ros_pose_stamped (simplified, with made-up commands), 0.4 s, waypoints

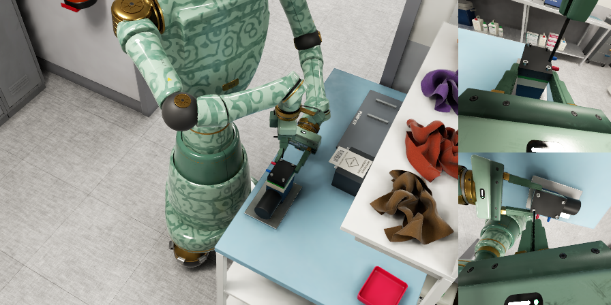R 412 1 201, 0 0 -100, 81 -59 0, 3. L 425 18 103, 42 -87 -26, -90 -43 0, 56. Base. Camera 1093 -662 1296, -52 36 -77, 56 83 1
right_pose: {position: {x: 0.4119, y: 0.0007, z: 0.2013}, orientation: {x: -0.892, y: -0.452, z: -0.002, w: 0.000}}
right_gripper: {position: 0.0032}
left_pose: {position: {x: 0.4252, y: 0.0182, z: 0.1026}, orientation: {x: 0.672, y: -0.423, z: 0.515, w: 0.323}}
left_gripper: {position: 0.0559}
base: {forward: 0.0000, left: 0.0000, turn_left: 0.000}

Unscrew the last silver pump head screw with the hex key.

right_pose: {position: {x: 0.4107, y: 0.0029, z: 0.2020}, orientation: {x: -1.000, y: 0.009, z: 0.001, w: 0.003}}
right_gripper: {position: 0.0000}
left_pose: {position: {x: 0.4253, y: 0.0188, z: 0.1029}, orientation: {x: 0.672, y: -0.421, z: 0.517, w: 0.323}}
left_gripper: {position: 0.0457}
base: {forward: 0.0000, left: 0.0001, turn_left: 0.000}
